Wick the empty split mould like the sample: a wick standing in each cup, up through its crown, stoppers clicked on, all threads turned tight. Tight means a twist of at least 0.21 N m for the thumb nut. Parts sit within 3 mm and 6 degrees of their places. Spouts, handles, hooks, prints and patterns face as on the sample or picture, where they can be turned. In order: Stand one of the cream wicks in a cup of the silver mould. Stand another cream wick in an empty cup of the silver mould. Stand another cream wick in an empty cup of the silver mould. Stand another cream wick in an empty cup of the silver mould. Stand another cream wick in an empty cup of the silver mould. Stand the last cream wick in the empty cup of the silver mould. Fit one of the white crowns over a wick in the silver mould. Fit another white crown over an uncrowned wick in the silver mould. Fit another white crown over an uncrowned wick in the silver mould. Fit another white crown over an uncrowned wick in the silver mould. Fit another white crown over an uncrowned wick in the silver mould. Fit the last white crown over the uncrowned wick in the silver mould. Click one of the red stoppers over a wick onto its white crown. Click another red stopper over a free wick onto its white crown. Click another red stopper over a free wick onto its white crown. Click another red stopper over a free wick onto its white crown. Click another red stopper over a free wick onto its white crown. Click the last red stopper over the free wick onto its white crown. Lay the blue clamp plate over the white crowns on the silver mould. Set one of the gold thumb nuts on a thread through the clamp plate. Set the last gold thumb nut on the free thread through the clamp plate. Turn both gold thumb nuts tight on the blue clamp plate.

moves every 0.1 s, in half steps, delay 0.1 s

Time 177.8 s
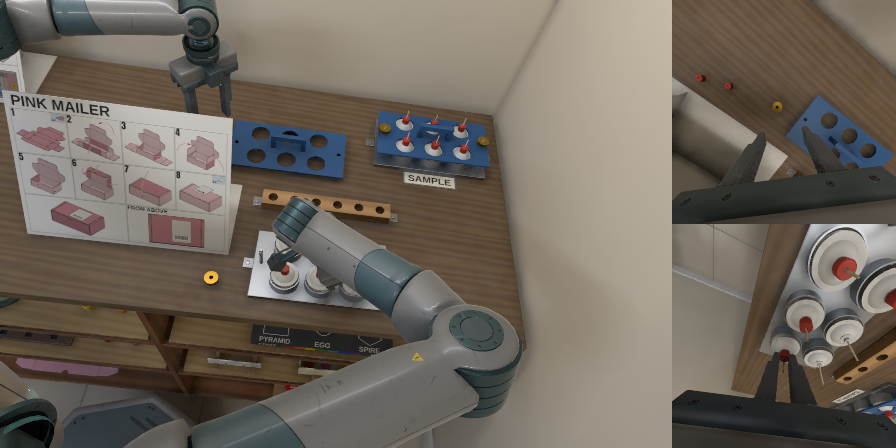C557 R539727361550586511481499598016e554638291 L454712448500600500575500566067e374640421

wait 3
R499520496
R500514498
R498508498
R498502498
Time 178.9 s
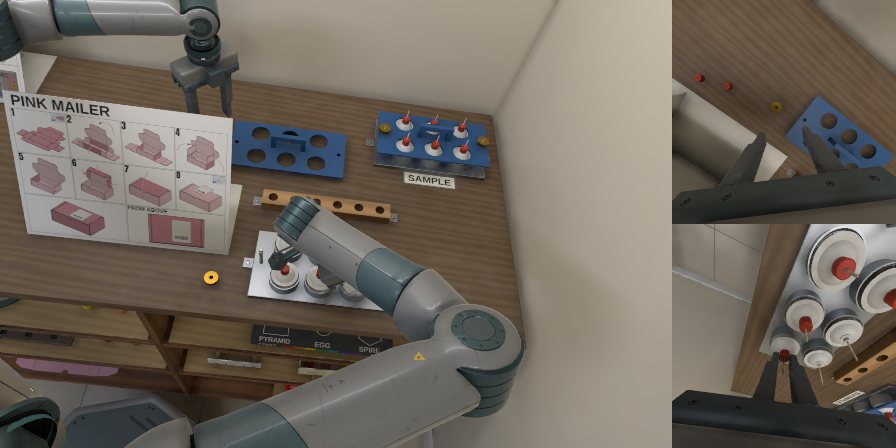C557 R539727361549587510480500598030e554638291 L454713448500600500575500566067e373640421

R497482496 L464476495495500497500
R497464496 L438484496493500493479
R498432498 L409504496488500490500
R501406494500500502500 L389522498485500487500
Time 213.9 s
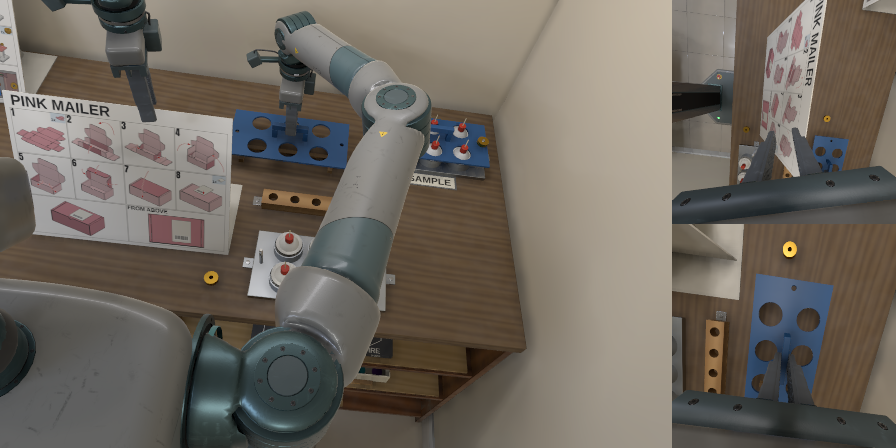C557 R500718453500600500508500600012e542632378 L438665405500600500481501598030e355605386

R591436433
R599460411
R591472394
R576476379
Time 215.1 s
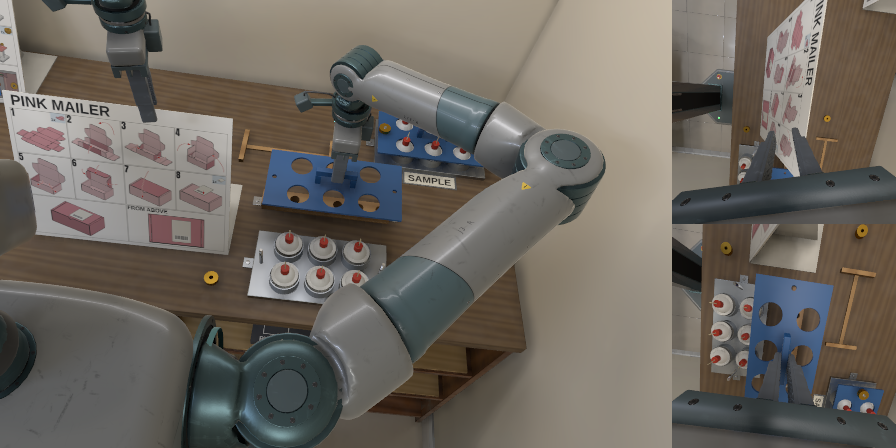C557 R524702403500600501508499600012e586621345 L438665405500600499481501598030e355605386

R477492354e535500448
R478512370e530508457
R480530392e519512472
R485542425
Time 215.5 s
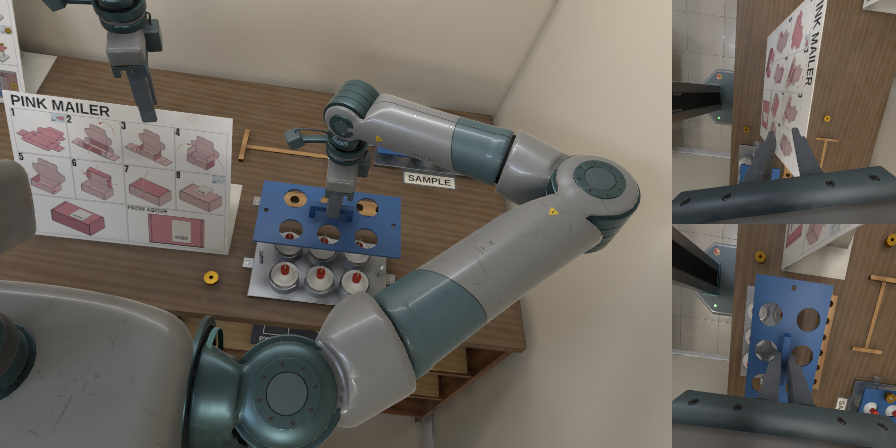C557 R521701378500600501508499600012e593621334 L438665405500600500481501598030e355605387

R491542457
R494528481
R496514493
hold
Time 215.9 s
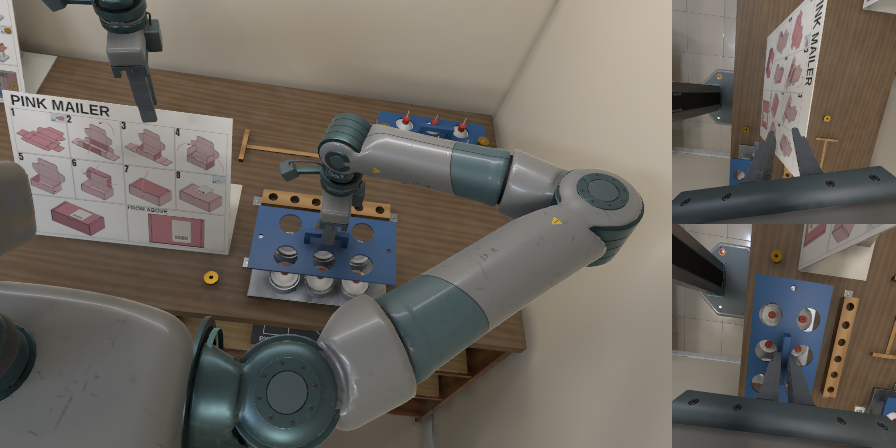C557 R520707371500600500508500600012e594624333 L438665405500600500481501598030e355606386

hold
hold
hold
hold
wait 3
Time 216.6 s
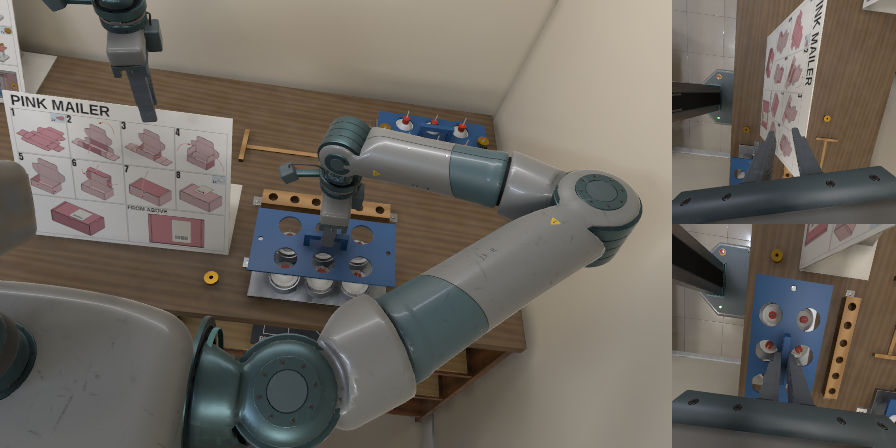C557 R520708371500600500508500600012e594624333 L438665405500600500481500598030e355605386

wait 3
R498506498
R498514498
R498530498
R498538498
R500540498
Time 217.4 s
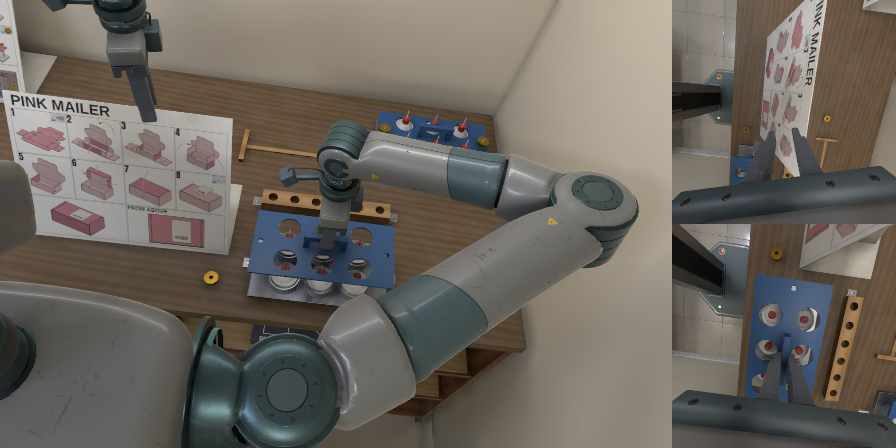C557 R520712371500600500508500600012e594626334 L438665405500600500481500598030e355605386

R500532498
R499518496
R497508496
hold
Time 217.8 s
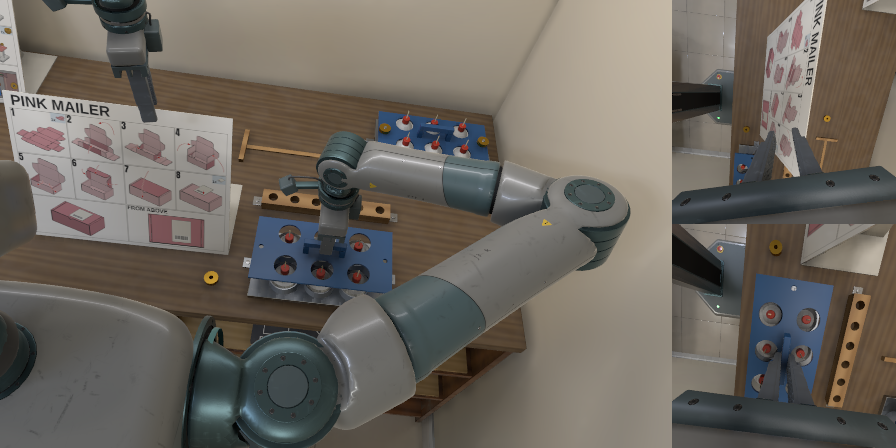C557 R520717371500600500508500600012e594629334 L438665405500600500481500598030e355605386

hold
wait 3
R498498498
R498504498
R498508498
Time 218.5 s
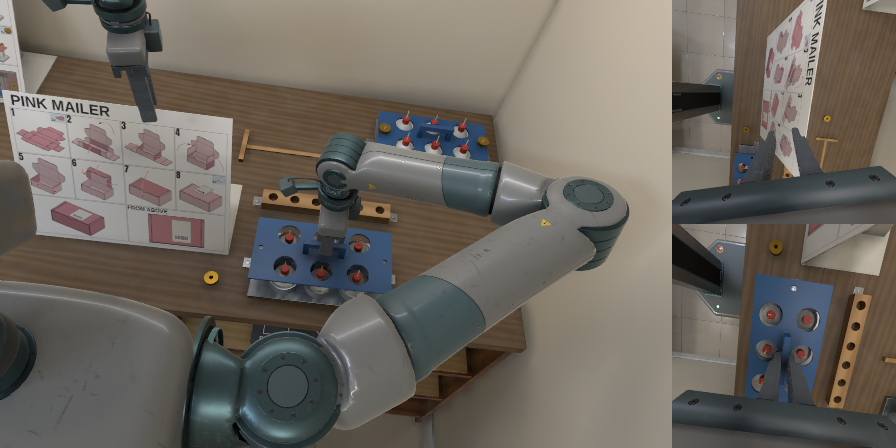C557 R520717371500600500508500600012e594629334 L438665405500600500481500598030e355605386

R498512498
R498512498
R497512496
hold
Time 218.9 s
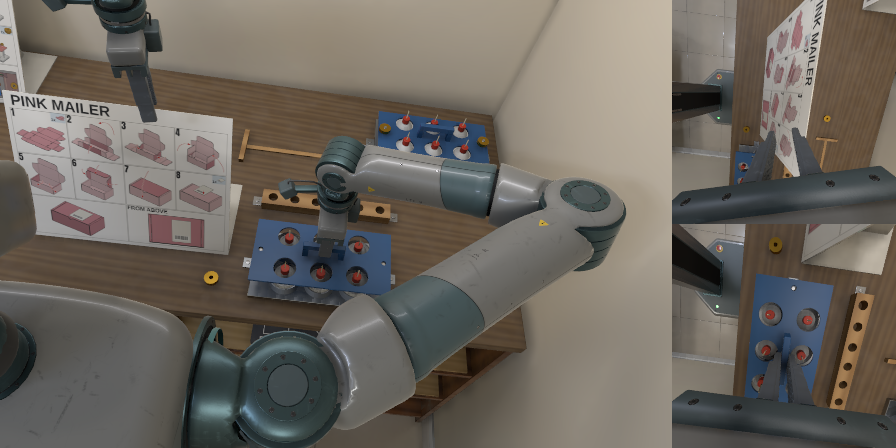C557 R520720371500600500508500600012e593630335 L438665405500600500481500598030e355605386

hold
R498498498
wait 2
R498500498
R498504498
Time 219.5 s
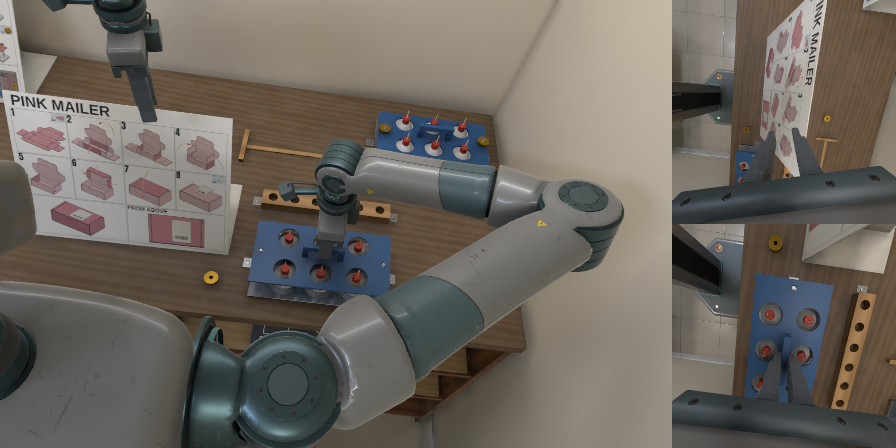C557 R520720371500600500508500600012e593631335 L438665405500600500481500598030e355605386

R498510498
R500514498
R500514498
R500512498
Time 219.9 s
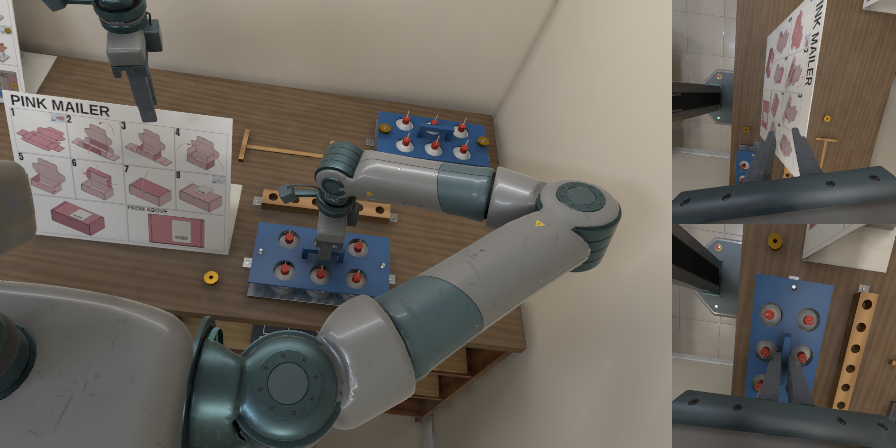C557 R520722371500600500508500600012e593632335 L438665405500600500481500598030e355605386

hold
R497506496500500498513
hold
hold
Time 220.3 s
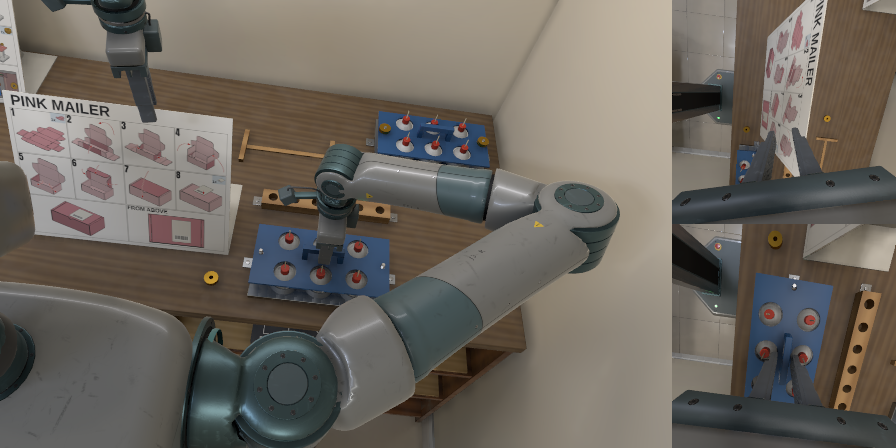C557 R520724371500600500508500600025e593632335 L438665405500600500481500598030e355605386

hold
R498494498
R498482498
R498466498e500478500
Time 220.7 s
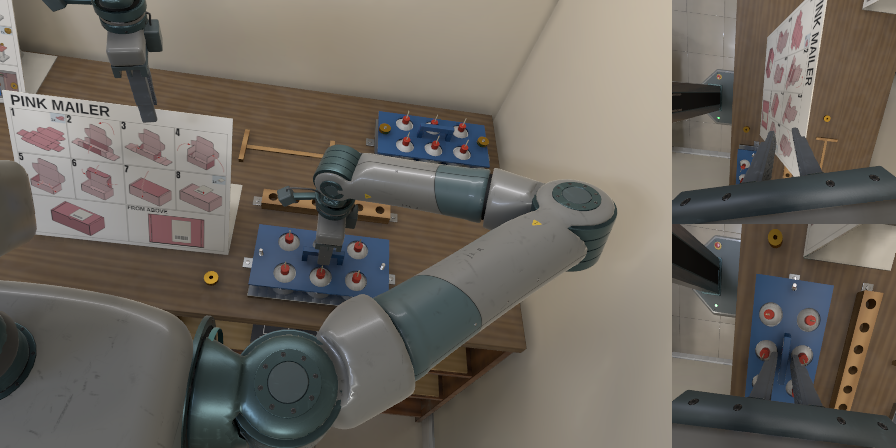C557 R520723371501600500508500600025e593632336 L438665405500600500481500598030e355605386

R491444498500498500500e496466503
R479426496500492500532
R449430492500480500500
R418446488500468500500
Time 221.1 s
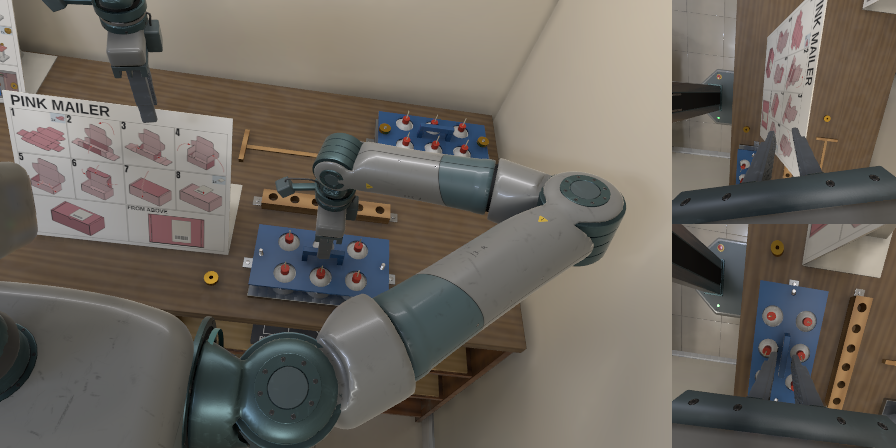C557 R517714371500600500504500600056e592627337 L438665405500600500481500598030e355606386

R393474483500458500500
R376496480500454500500e415490607
R369510479500450500500
R365516478500450500500
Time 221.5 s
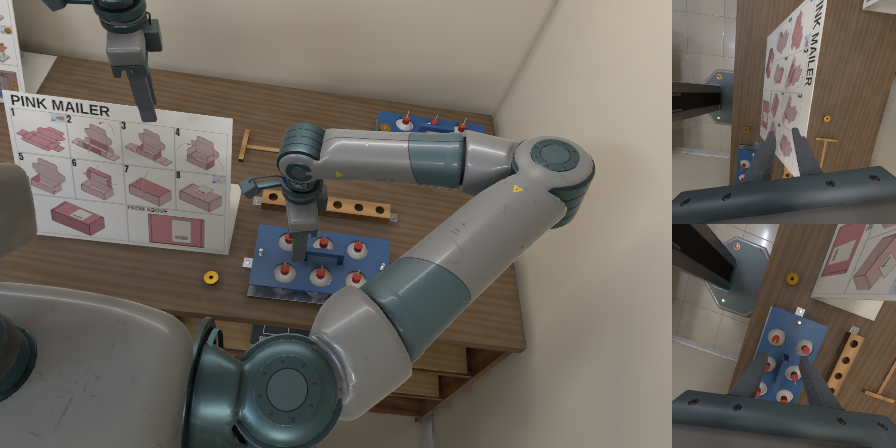C557 R502711369501600500484500599057e584625347 L438665405500600500481500598030e355606386

R365518476500448500500
R365520476500448502500e375514600
R365528478500448502500
R369540479500450502500
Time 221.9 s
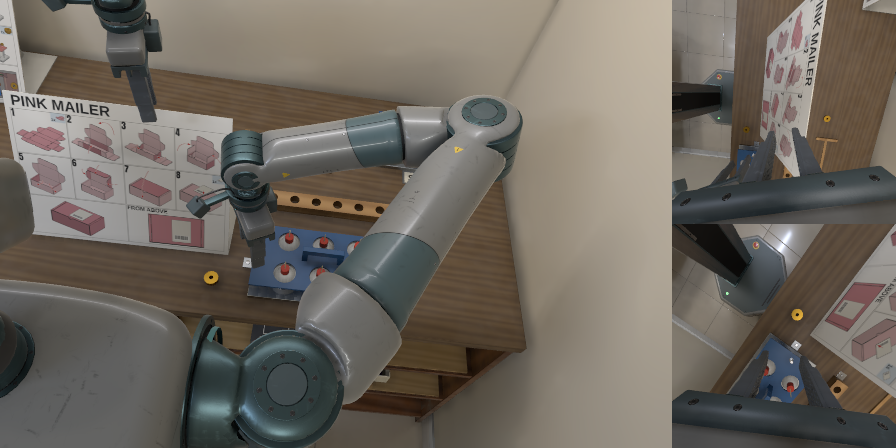C557 R479715365501600500454500589057e560626369 L438665405500600500481500598030e355605387

R388564481500458500500
R411580483500466500500
R443580489500478502500
R470564492500488502500
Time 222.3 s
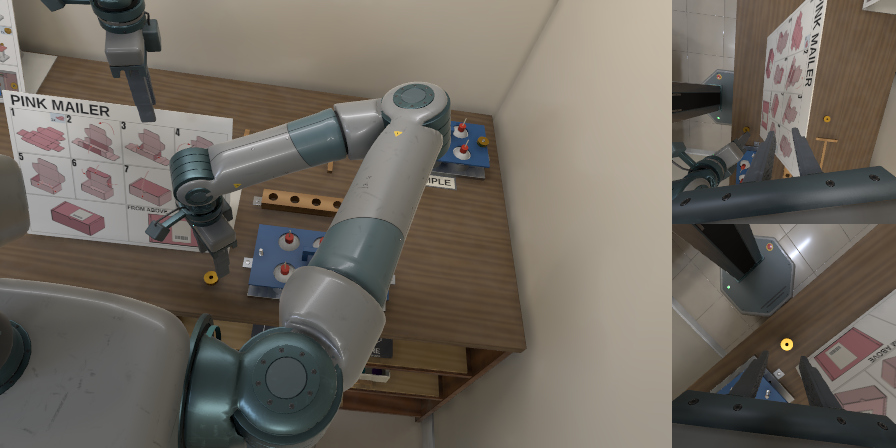C557 R463726363501600500436501577057e542636378 L437665405500600500481501598030e355605387

R489540496
R497520496
Re498502500
hold
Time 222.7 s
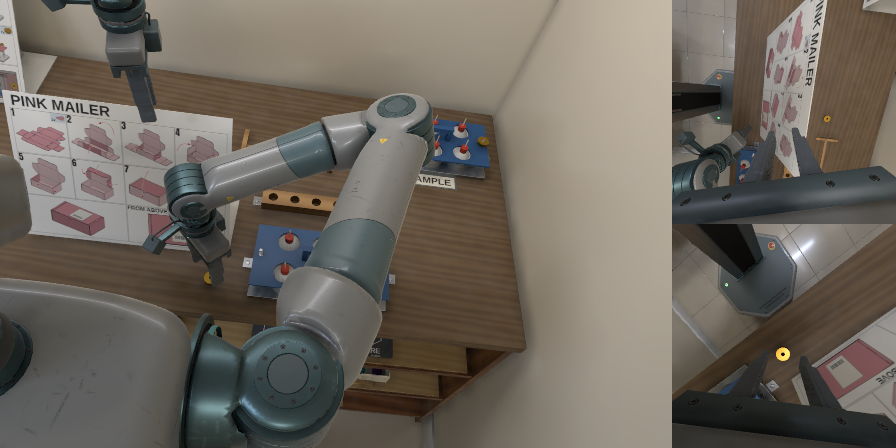C557 R462731363500600500435500576057e541640378 L438665405500600500481500598030e355605387

hold
hold
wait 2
R500498498
R500500498
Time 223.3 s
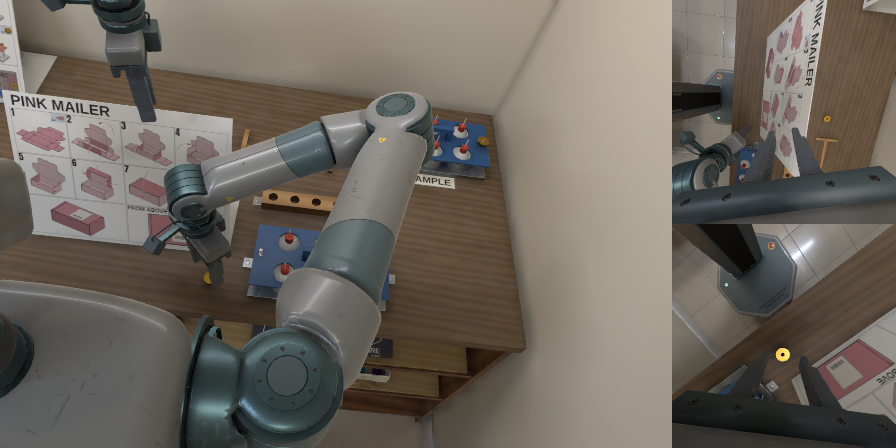C557 R462731363500600500435500576057e541639379 L438665405500600500481500598030e355605387

R504510497
R506524499
R508540498
R506548499
R504548497
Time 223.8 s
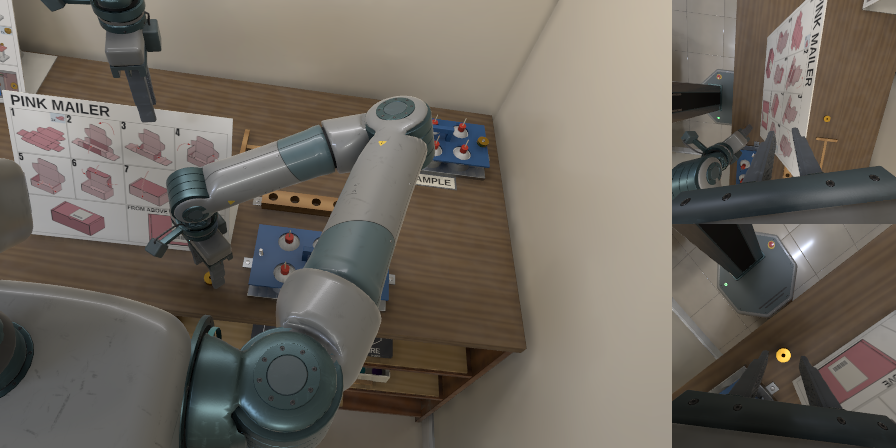C557 R463736363500600500435500576057e541643378 L438665405500600500481500598030e355605387

R500538498
R500524498
hold
hold
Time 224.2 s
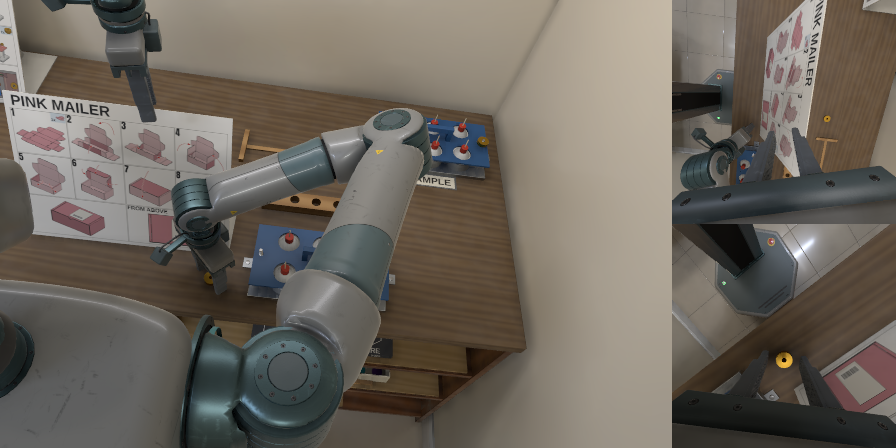C557 R463742363500600500435500576057e541647378 L438665405500600500481500598030e355605387

hold
R499500496500500500460
R499500496500500500460
R500498498500500500460
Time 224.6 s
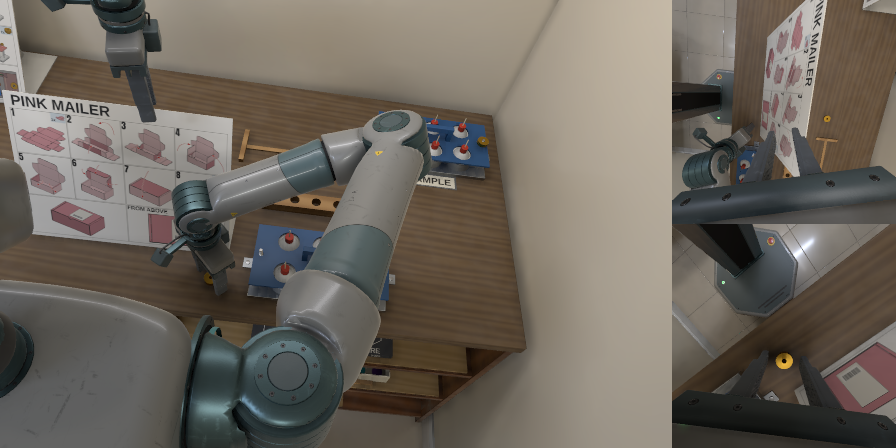C557 R463742363500600500435500576031e541647377 L438665405500600500481500598030e355605387

R500498498500500500490
R500496498500500500490
R500486498500500500490
R502470500500498500500
R513440504500492500500e518448498
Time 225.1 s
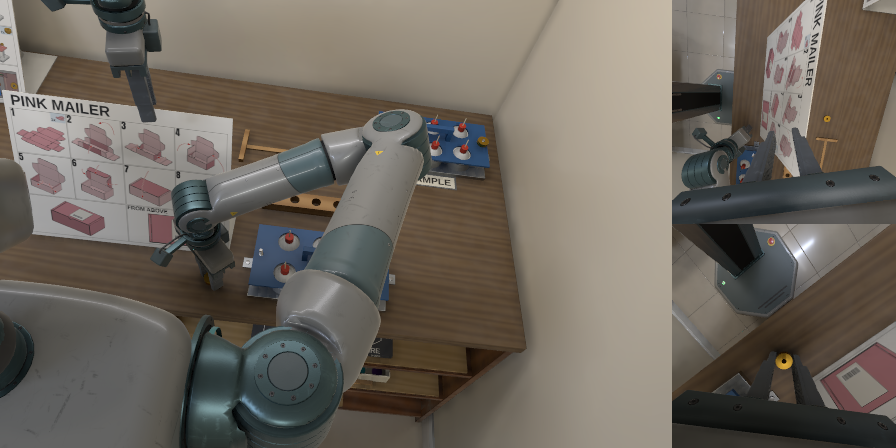C557 R463740363500600500435500576029e541646378 L438665405500600500481501598030e355605387

R527416511500484500500e537422493
R547410519500472500500
R564418524500462500500
R575432528500454500500
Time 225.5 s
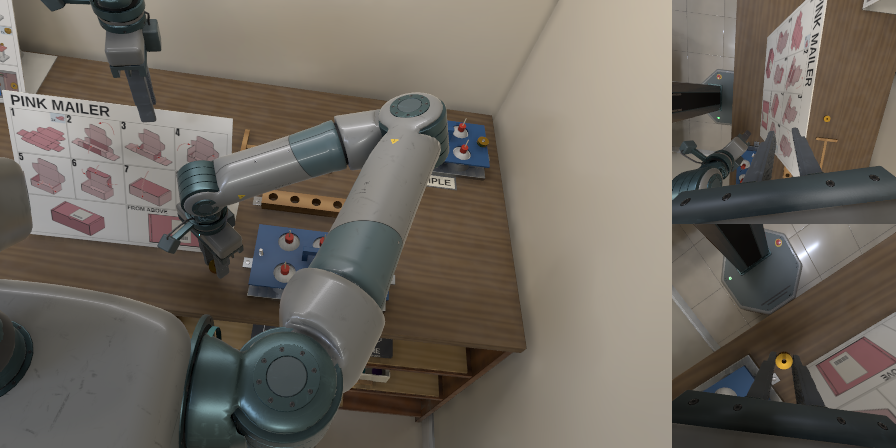C557 R469728366500600500426500567029e549634375 L437665405500600500481500598030e355605387

R580444531500452500500
R580456531500452500500
R575468530500454498500
R564486524500462498500
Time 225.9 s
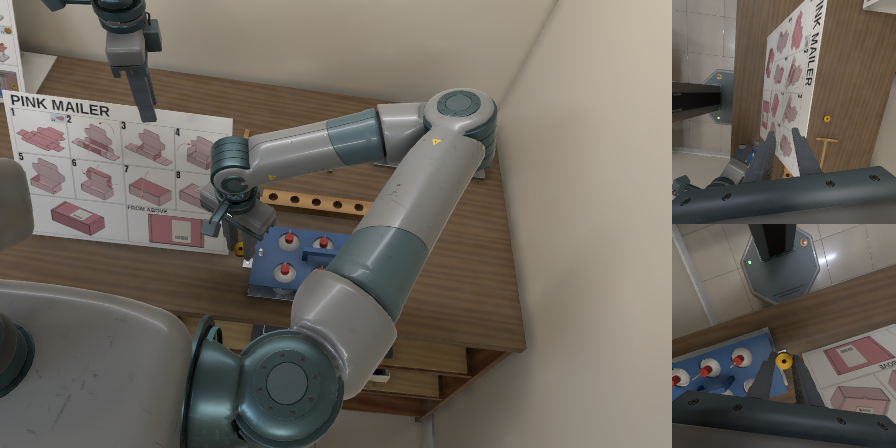C557 R480721370499600500412499548029e559628370 L438665405500600500481500598030e355605387

R549504519500470498500e539494472
R529520511e522508486
R513528506502490500500e505512497
R504522501e498510502
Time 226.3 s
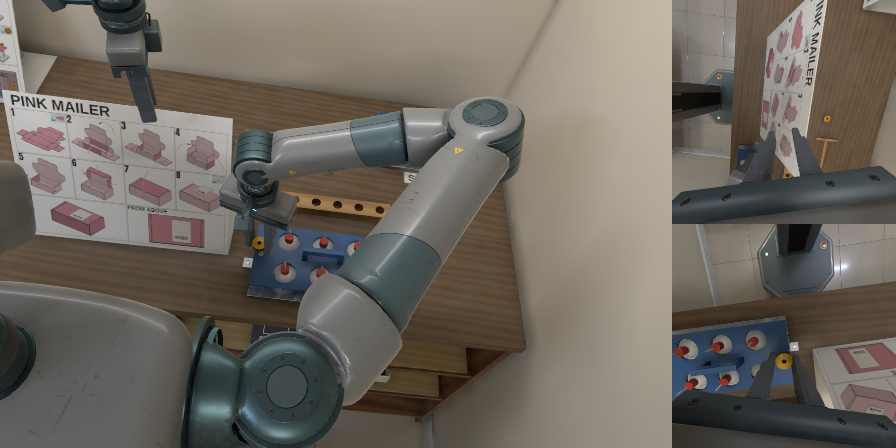C557 R487722373500600500406500534029e566626364 L438665405500600500481500598030e355606386

Re496506503
hold
hold
hold
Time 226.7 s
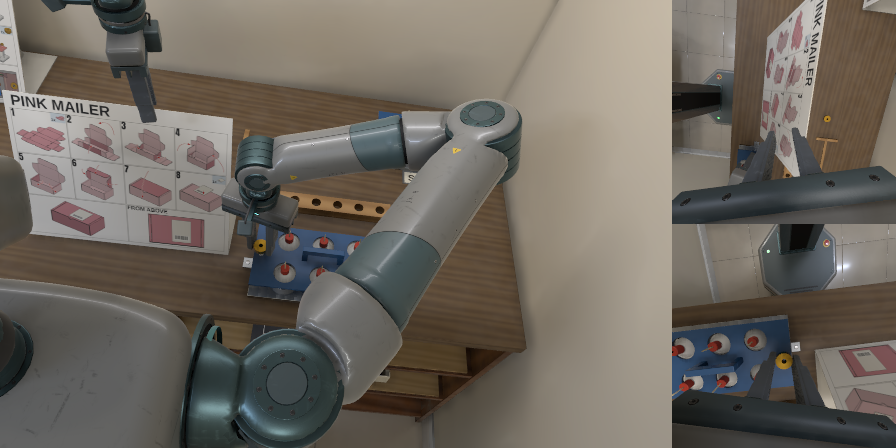C557 R488724373500600500406500533029e566627364 L438665405500600500481500598030e355605387

R500498498
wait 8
R498500498
R498506498
R498510498
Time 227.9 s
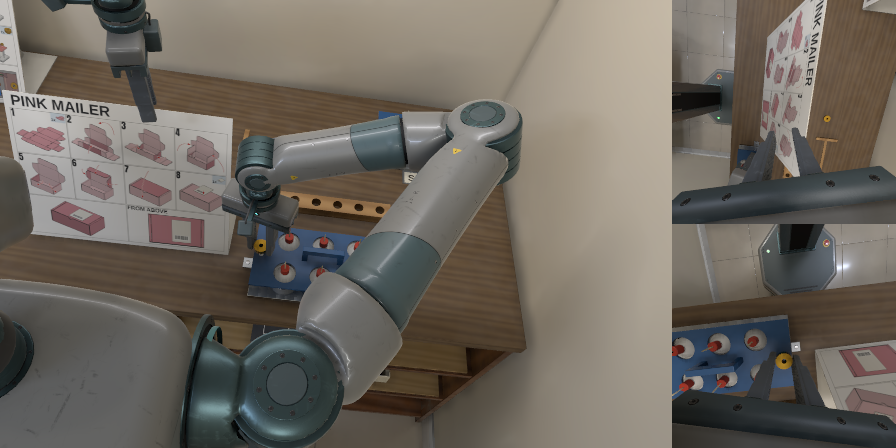C557 R488724374500600500406500533029e566627364 L438665405500600500481500598030e355605387

R498512498
R500512498
R500512498
R500512498
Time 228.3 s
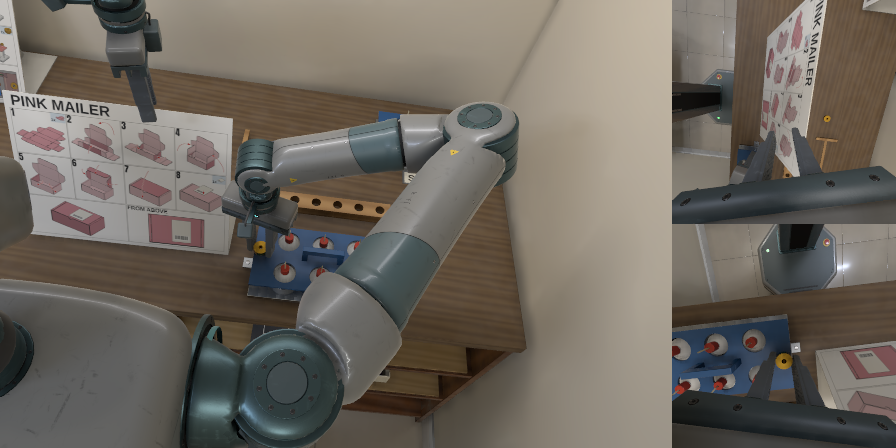C557 R488727374500600500406500533029e566629365 L438665405500600500481500598030e355605387

R500512498
R500512498
hold
hold
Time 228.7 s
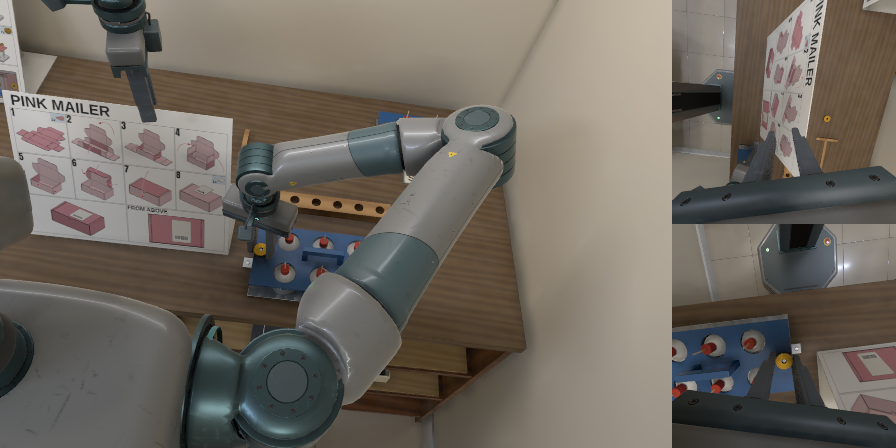C557 R488729374500600500406500533029e566630365 L438665405500600500481500598030e355605387

hold
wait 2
R499498496500500500511
hold
hold
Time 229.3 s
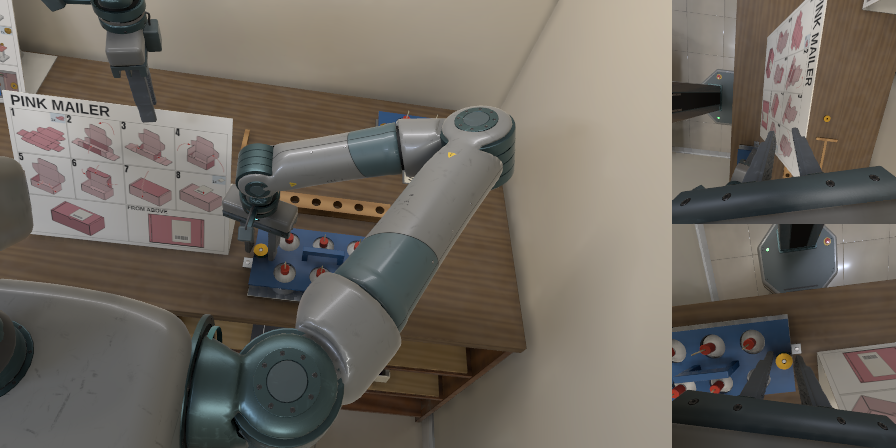C557 R488729373500600500406500533040e566630365 L438665405500600500481500598030e355605387

hold
R498496498
R498484498
R500468500
R503436504498502500500
R509410513498504500516
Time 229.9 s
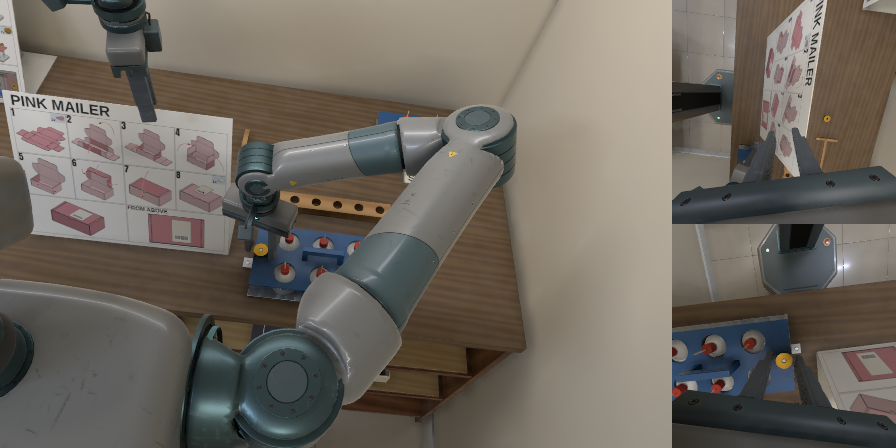C557 R488727374500600500406500533040e566629365 L438665405500600500481500598030e355605387

R522398536496510501500
R538406560494516501500
R552432588491524504500e529466470
R562460606489532506500e526484475
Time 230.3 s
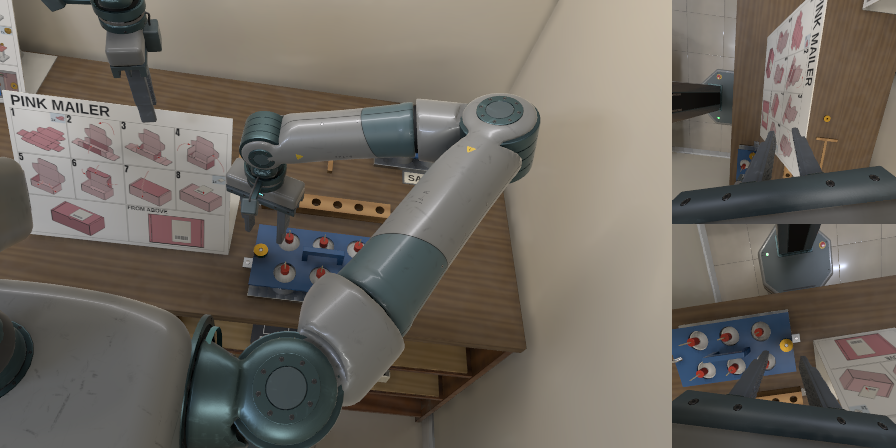C557 R491712380499600498408500538056e571619360 L438665405500600500481500598030e355605387

R559480621487536507500
R550490627487540509500
R527494625485544509500
R505498619488546511500
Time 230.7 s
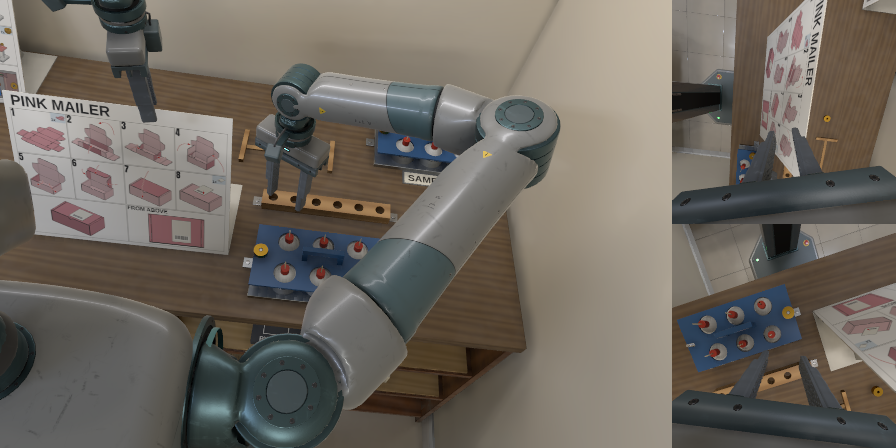C557 R500708396495600492415500553056e573619358 L438665405500600500481500598030e355605386

R481498610488546511500
R463498603488546513500e437522551
R443498595489546515500 L497498496
R426496588491546514500
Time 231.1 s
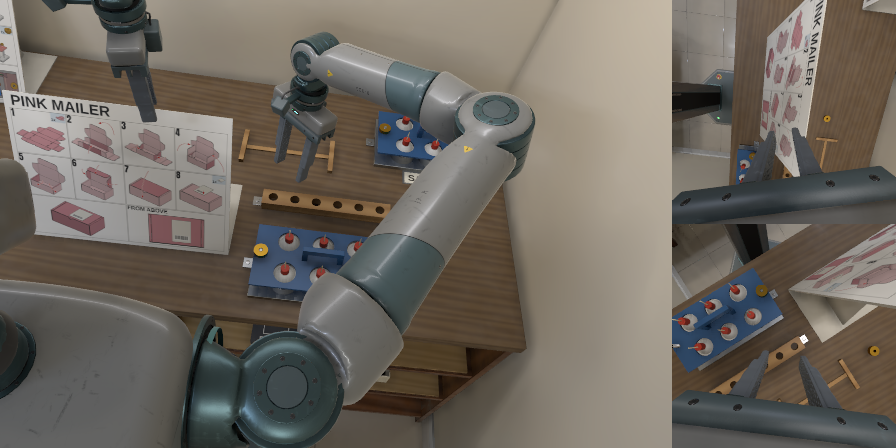C557 R498708417485598485433501575056e564624366 L438665405500600500481500598030e355605386

R410498581493548514500
R399496575493548516500
R390496571493548516500
R383496568495546517500
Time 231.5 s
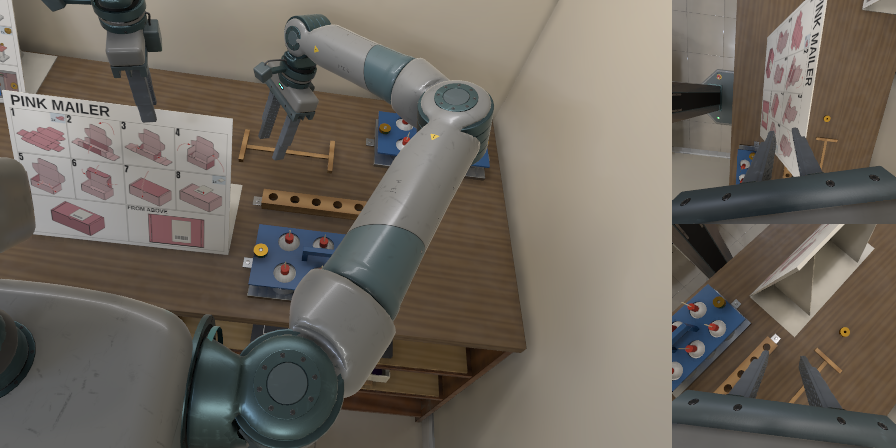C557 R484708430473595486455501589056e552628374 L438665405500600500481500598030e355605386

R379496567495546517500
R376498565498546519500e419524534
R377500567498548519500
R379510567500546518500
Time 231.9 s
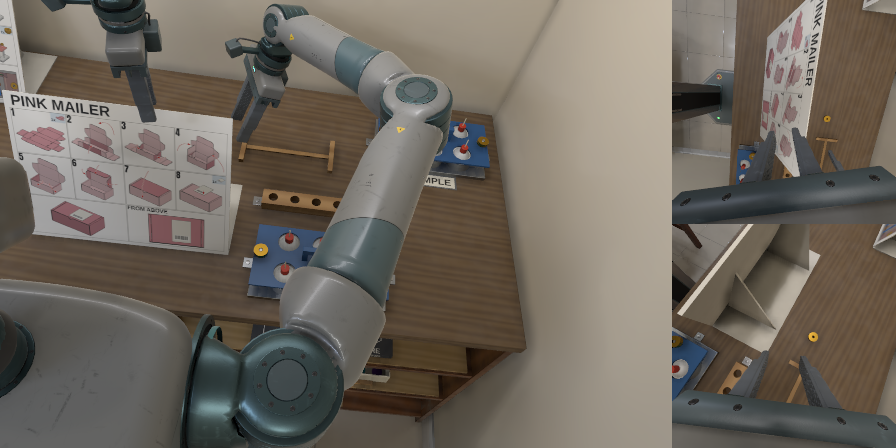C557 R468708439463592490475501597056e543630378 L438665405500600500481500598030e355605386

R386536563500544518500
R401564554501538516500
R427592541502528512500
R454606525504518507500
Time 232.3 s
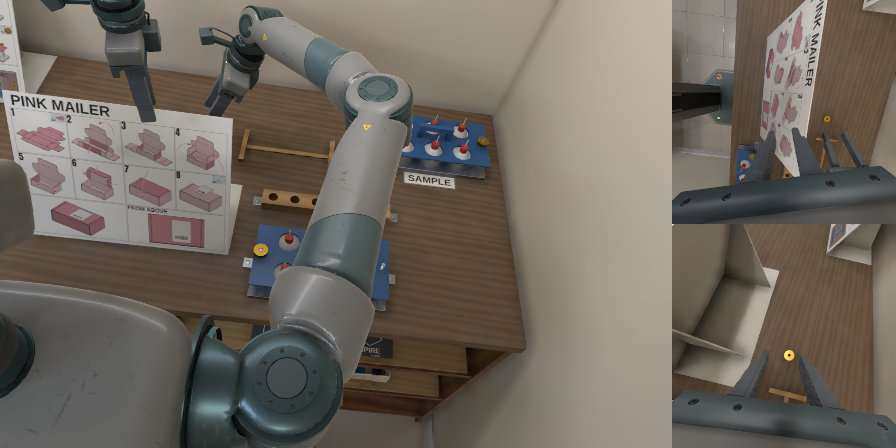C557 R448714451452588500501501600056e528639383 L437665405500600500481500598030e355605386

R478596513503510504500
R493572504
R498542498
hold
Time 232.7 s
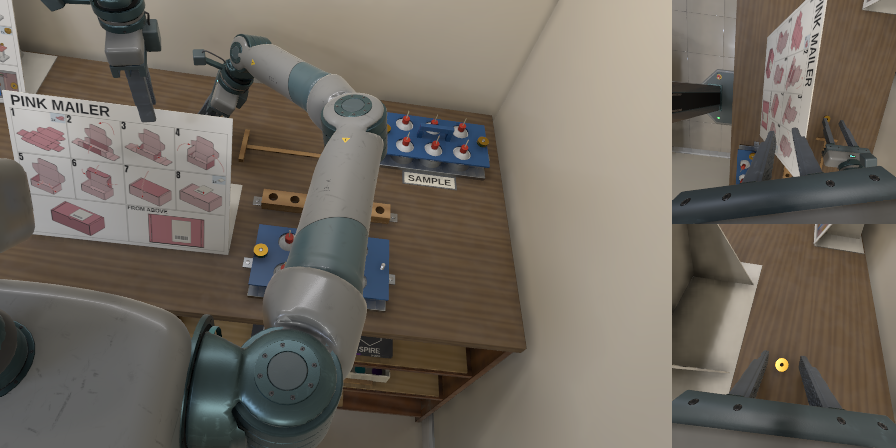C557 R444728454450587503507501600056e524648383 L437665405500600500481500598030e355605386

hold
hold
hold
hold
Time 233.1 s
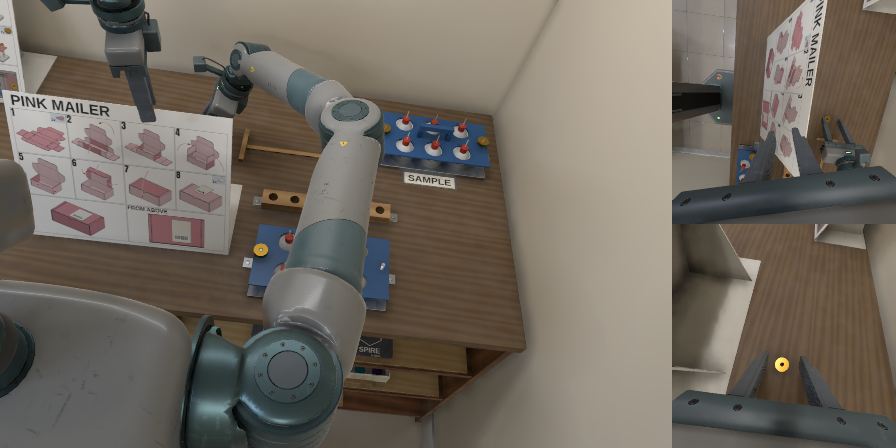C557 R444730454450587504507500600056e524648383 L437665405500600500481500598030e355605386

hold
hold
hold
R501496496
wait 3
R501510496
R503524495 L500496498
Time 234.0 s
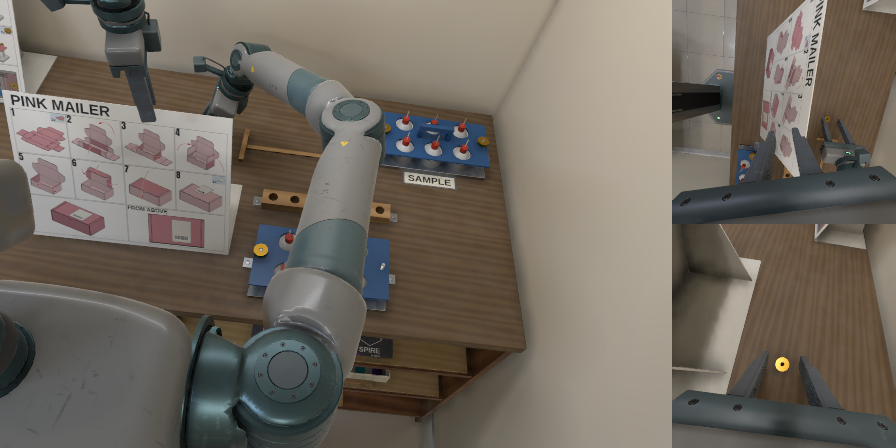C557 R444730453450587504507500600056e524648383 L437665405500600500481500598030e355605386

R503540495 L503488495
R503548495 L509480492
R501546496 L523484483
R503538495 L539498472500500500510
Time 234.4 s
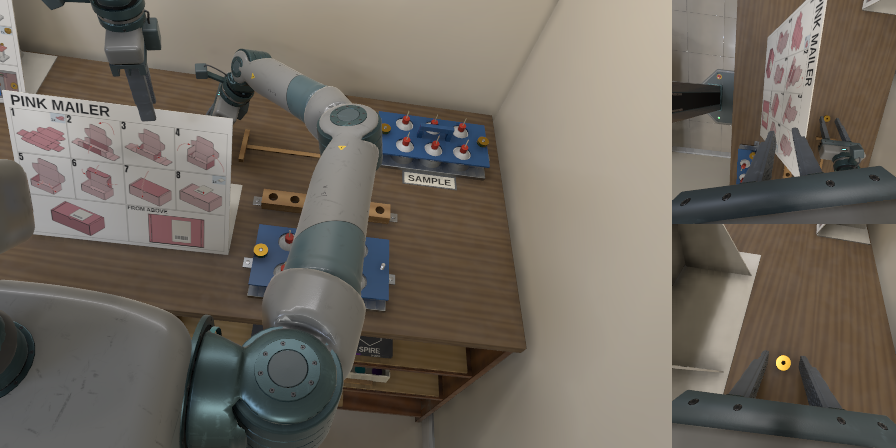C557 R444736453450587503507500600056e523653382 L438664404500600500481500598030e356604386

R501522496 L559530460
R502510498500500500460 L576558450
R502504498500500500460 L583580447e576534524
R502498498500500500460 L587592444
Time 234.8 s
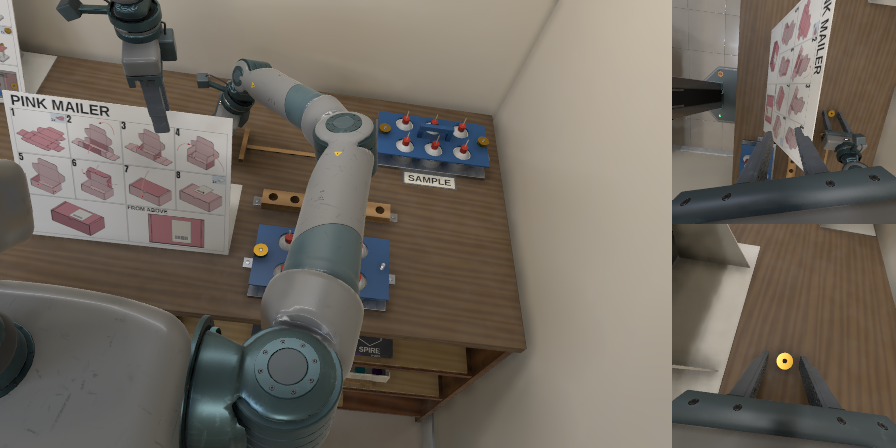C557 R444740453450587503507500600044e522655382 L445667400500600500480500598040e362606388

R500484498500500500490 L586596442
R499466496500500500490 L586598442
R500430498500500500490 L586598442
R499398496 L586598442
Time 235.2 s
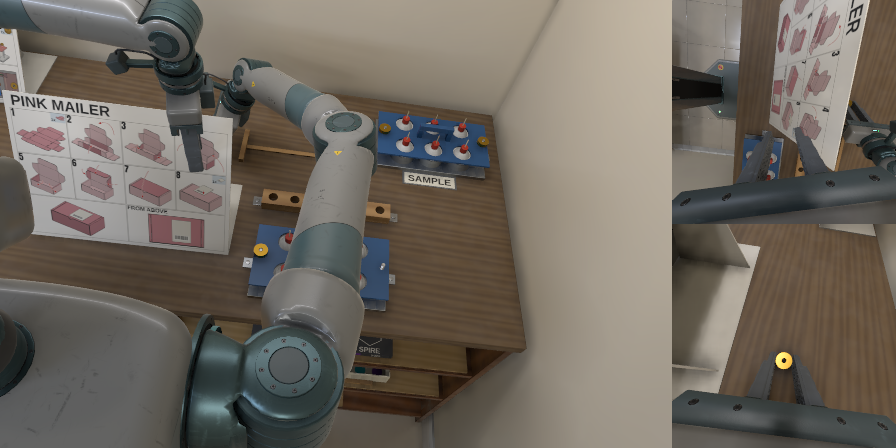C557 R444738453450587503507500600029e523652382 L461684390500600499480500598040e378614392

R502370498e523420504 L586598442
R503354495e520412506 L586600442
R511350485500496500500e529410500 L584602442
R526354475500490500500e541418492 L581604445
